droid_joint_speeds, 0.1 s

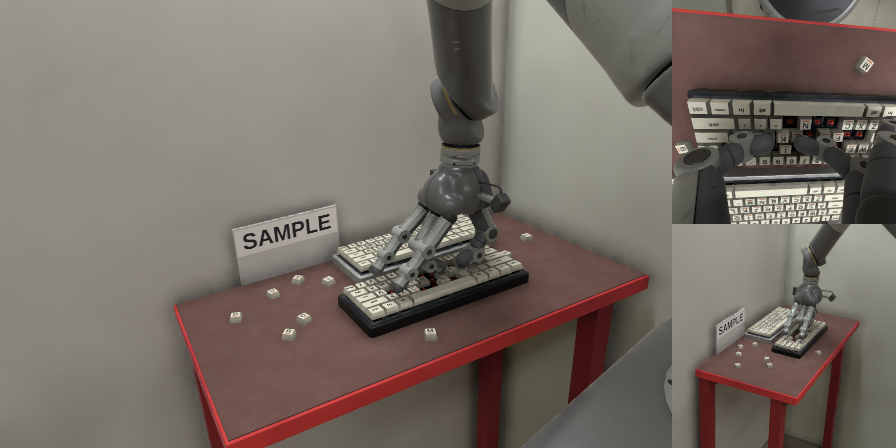R joints 9 45 -30 100 21 55 -150, 544 -273 40, 2 8 -100, 21 97 8, 23, tips 0 -24 158, 30 121 160, 0 23 160, -30 124 158. Torso joints 741. Camera 44 319 443, 75 -55 -38, -61 -79 -8

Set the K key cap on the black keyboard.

[0.00, 0.00, 0.00, 0.00, 0.00, 0.00, 0.00, 0.80, 0.000, -0.010, -0.007, 0.000, 0.000, 0.000, 0.000, 0.000, 0.000, 0.000, 0.000, 0.000, 0.000]
